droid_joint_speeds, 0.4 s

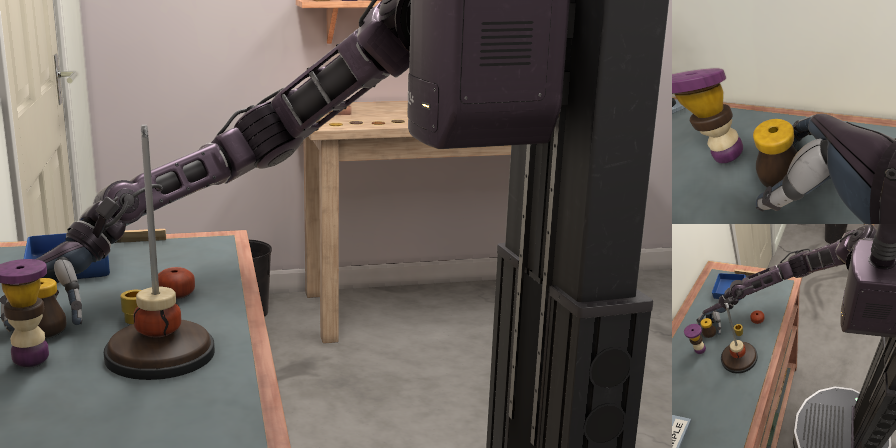R joints 44 28 -57 63 -104 25 -151, 620 -70 896, 5 70 -71, 100 -7 1, 73, tips 12 -4 105, 20 82 105, 5 82 106, -8 33 55, -18 33 50. Torso joints 770. Base. Camera 477 1033 1359, -22 -93 -30, -97 23 0

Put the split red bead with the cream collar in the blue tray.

[0.03, 0.18, 0.03, 0.19, 0.03, 0.10, 0.06, 0.09, 0.000, 0.000, 0.000, 0.000, 0.000, 0.000, 0.000, 0.000, 0.000, 0.000, 0.000, 0.000, 0.000, 0.000, 0.000, 0.000, 0.000, 0.000, 0.000]
